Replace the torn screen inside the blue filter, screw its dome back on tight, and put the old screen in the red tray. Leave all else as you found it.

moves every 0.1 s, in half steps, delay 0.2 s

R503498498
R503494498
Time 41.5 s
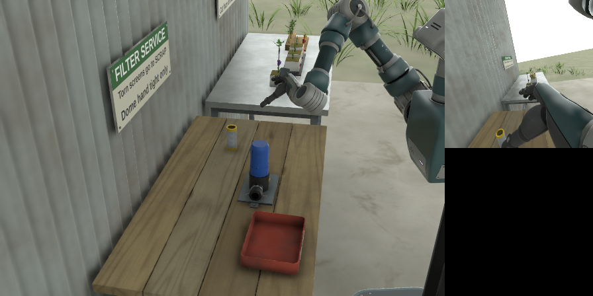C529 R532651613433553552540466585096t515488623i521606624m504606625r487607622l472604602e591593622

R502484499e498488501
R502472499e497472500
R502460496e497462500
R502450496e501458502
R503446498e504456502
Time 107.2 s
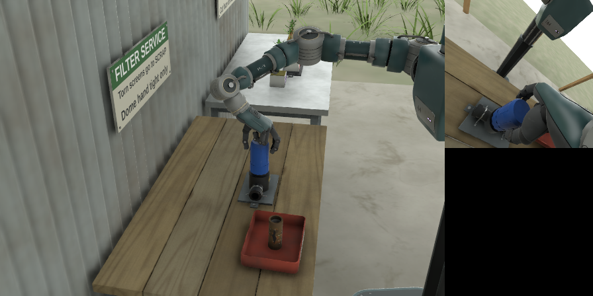C529 R522683579499600499599500485066t515506625i524586625m506587626r490541561l479539556e563618622

R501500502503382500500l500500502
R501500502503382500500e504464492
R502500499500382500500r500501501
R502498499500382500500
R500498500500384500500
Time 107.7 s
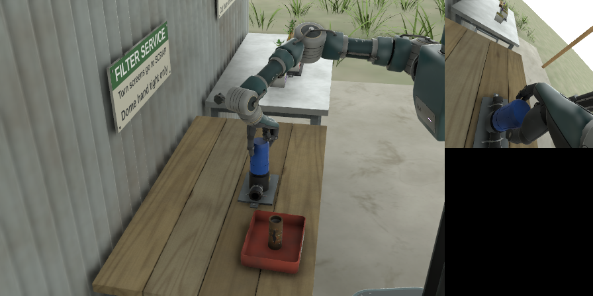C529 R522683580500600500556500583065t515507625i524586626m506587626r491539565l478539559e562611613

R500498500500384500500
R500498497498384501500e525462563
R500500497498382501500
R500498497500382500500
R500498497500384500500
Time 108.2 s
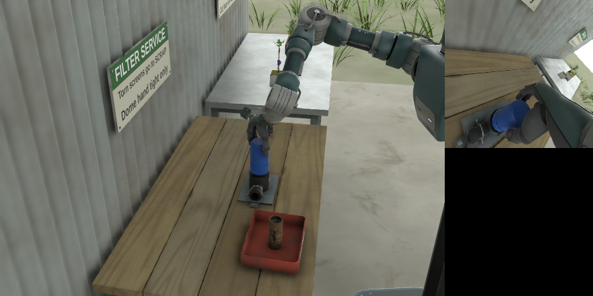C529 R521683580500600500461500592065t515507625i524586626m506587626r491540565l478539559e566600625

R502498496498384501500e548496589
R502500496498390501500
R502498496498396501500
R500498497498412501500
R499498498497432500500e522522538
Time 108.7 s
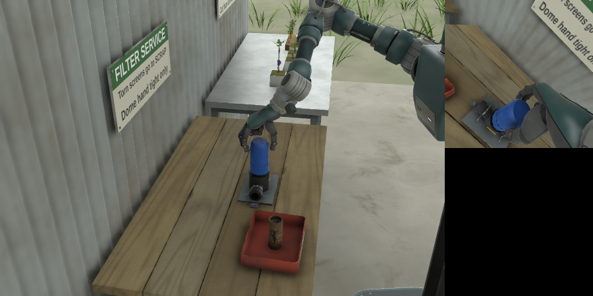C529 R521683579501600501400501497065t515507625i524586626m506587626r491540565l478539559e578597647

R499498498497460500500
R498500501498484501500
hold
hold
hold
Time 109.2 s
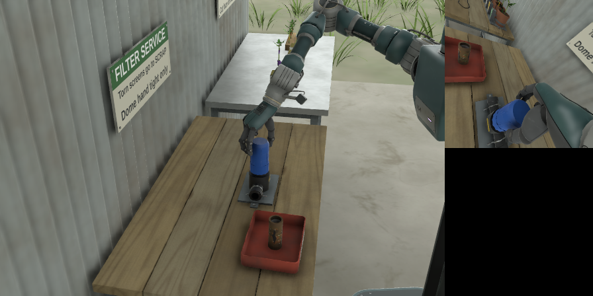C529 R521683579500600500416500446065t515507625i524586626m506587626r491540565l478539559e583600655

hold
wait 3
R503500498500502500500t500503500i500497500m500496500e500514507
R503500498500504500500t500509500i500492500m500490500e500518507
R502500499500504500500t500511500i500489500m500488500e501518509
Rt500505500i500494500m500494500e501512504
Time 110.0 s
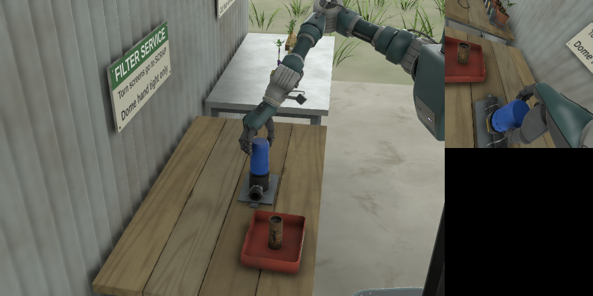C529 R521683579500600500415500447061t515508625i524585626m506585626r491540565l478539559e583601656

R502498496500502500500t500499500i500499500
R503498498500504500500t501514498i499493498m500493497r499500499l500500499
R503498498500508500500t502530494i499486497m500486495r499500497l501500497
R502498499500514500500t504541489i498481496m500481493r500500497
R503498498501530502500r500500497l501501497
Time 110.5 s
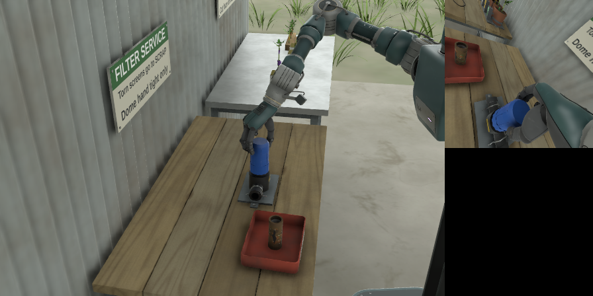C529 R521683579500600500413500450050t515512624i524578625m506577625r490540565l478539559e583604657

R503498498501546502500t504541488i498479496m499479494r500500497
R500498497500568500500l500500498
R502500499502586499500t504538490i498480496m499480494r500500497l500500498
R502500499502602499500t504534492i498483497m500482495l500500498
R502500499502612499500t504529494i498485498m500485496r500501497l500501498
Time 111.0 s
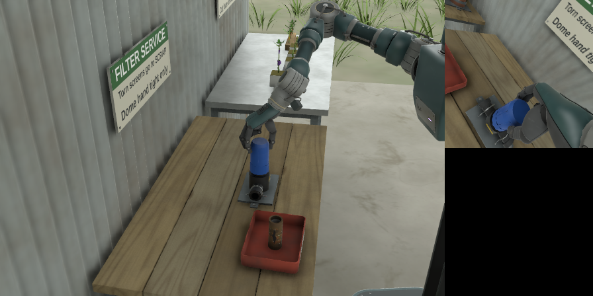C529 R521683579500600500401500483048t514513624i525577625m506576625r490540561l479540555e580605654

R502500499503618500500t503525495i498488498m500488496l500501498e450504408
R502500499503618500500t503522496i498490498m500489497e455502402
R503500498502618499500t503520497i499492498m500491497r500501499l500501499
R503500498502618499500t505522497i499491498m500490497e472520422
R503500498500618497500t505529495i499488498m499487496r500502499e479504422
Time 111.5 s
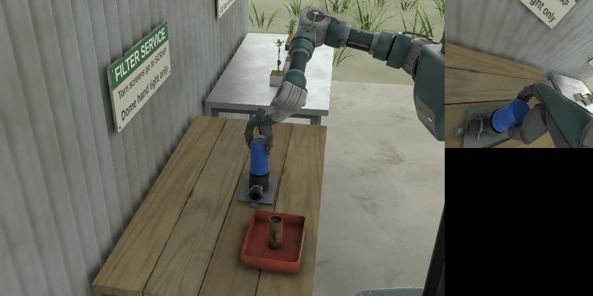C529 R521683580499600500443500582049t513512624i524576625m506576625r490541557l478541552e567606632

R503500498500618497500t506535492i498485497m499484495e486496427
R503500498502620499500t506538491i498483497m499482495e489504439
R503500498502620499500
R500500497500618500500
R502500499500618500500t505535491
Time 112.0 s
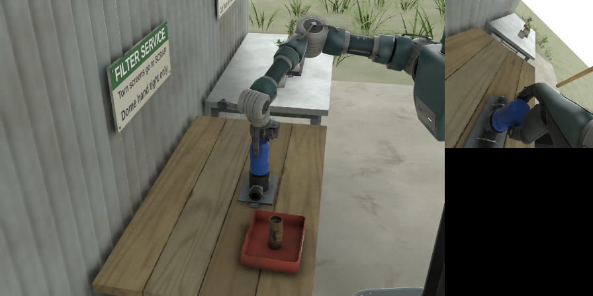C529 R522683580500600500548500588049t514513624i524577625m505576625r490543556l478542551e562608613

R502500499500618500500t505533492m501483494
R502500499499618498500t504531493i498484497m501484495
R502500499498620501500t504529494m500485495e508512560
R502500499500620500500t503528494i499485497m500486496
R502498499499620498500t503527495i499486498
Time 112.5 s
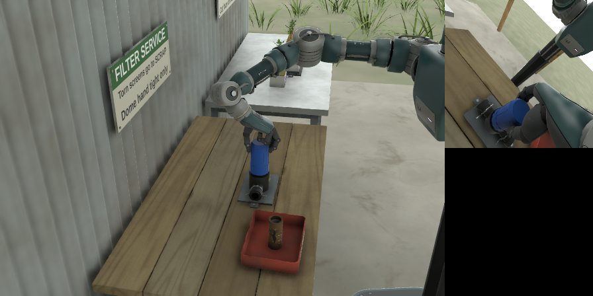C529 R522683579500600501600500508049t516513624i524577625m506576626r490543556l478542551e562616617

R502498499497614500500
R502498499498594501500
R502498499498568501500
R502498499497536500500
hold
